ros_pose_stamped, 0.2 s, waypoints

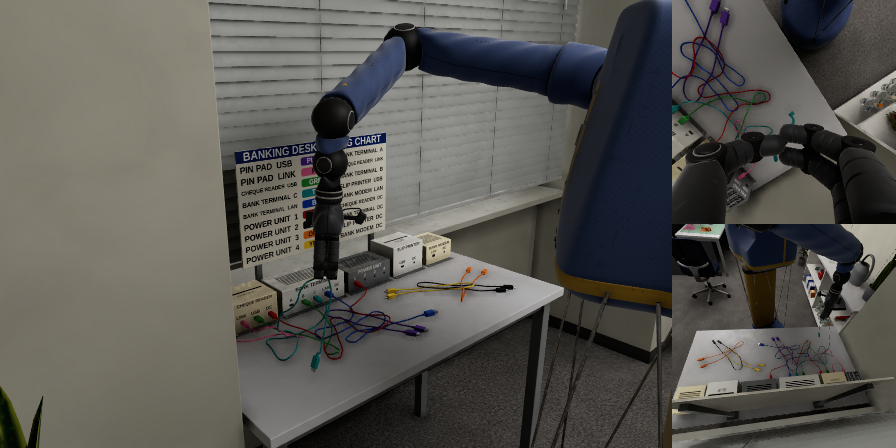R 658 86 253, 5 3 -100, -44 90 1, 0, tips 0 -10 158, 15 4 158, -15 5 160. Camera 118 1081 721, 44 -85 -29, -89 -45 -2
pose: {position: {x: 0.6577, y: 0.0858, z: 0.2527}, orientation: {x: -0.225, y: 0.974, z: 0.009, w: 0.028}}
gripper: {position: 0.0000}
thumb: {thumb_x: 0.0000, thumb_y: -0.0102, thumb_z: 0.1583}
index: {index_x: 0.0152, index_y: 0.0043, index_z: 0.1585}
middle: {middle_x: -0.0152, middle_y: 0.0051, middle_z: 0.1604}

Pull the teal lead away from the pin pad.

pose: {position: {x: 0.6354, y: 0.0750, z: 0.2367}, orientation: {x: -0.249, y: 0.968, z: 0.008, w: 0.023}}
thumb: {thumb_x: 0.0000, thumb_y: -0.0064, thumb_z: 0.1556}
index: {index_x: 0.0152, index_y: 0.0036, index_z: 0.1576}
middle: {middle_x: -0.0152, middle_y: 0.0002, middle_z: 0.1578}
